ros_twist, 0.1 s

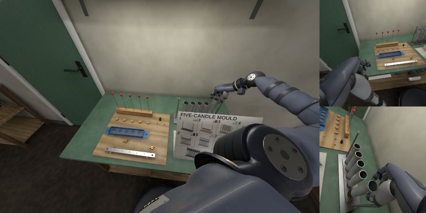R 317 -628 217, 0 0 -100, 98 21 0, 16, tips 15 25 124, 16 68 125, 7 45 63, -10 43 56, -22 42 51. L 401 341 332, -25 -43 -87, -87 50 0, 72, tips 15 12 123, 16 -105 124, 6 -43 74, -10 -40 66, -22 -39 60. Base. Head -35 47. Camera 116 -46 691, 56 -39 -73, -57 -82 0

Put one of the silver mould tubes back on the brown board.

right_twist: {linear: {x: 0.007, y: 0.006, z: 0.182}, angular: {x: 0.00, y: 0.00, z: 0.00}}
right_gripper: {position: 0.001}
right_thumb: {thumb_x: 0.000, thumb_y: 0.000, thumb_z: 0.000}
right_index: {index_x: 0.000, index_y: 0.000, index_z: 0.000}
right_middle: {middle_x: 0.000, middle_y: 0.000, middle_z: 0.000}
right_ring: {ring_x: 0.000, ring_y: 0.000, ring_z: 0.000}
right_little: {little_x: 0.000, little_y: 0.000, little_z: 0.000}
left_twist: {linear: {x: 0.000, y: 0.000, z: 0.000}, angular: {x: 0.00, y: 0.00, z: 0.00}}
left_gripper: {position: 0.072}
left_thumb: {thumb_x: 0.000, thumb_y: 0.000, thumb_z: 0.000}
left_index: {index_x: 0.000, index_y: 0.000, index_z: 0.000}
left_middle: {middle_x: 0.000, middle_y: 0.000, middle_z: 0.000}
left_ring: {ring_x: 0.000, ring_y: 0.000, ring_z: 0.000}
left_little: {little_x: 0.000, little_y: 0.000, little_z: 0.000}
cmd_vel: {linear: {x: 0.000, y: 0.000}, angular: {z: 0.00}}
head: {pan: 0.00, tilt: 0.00}
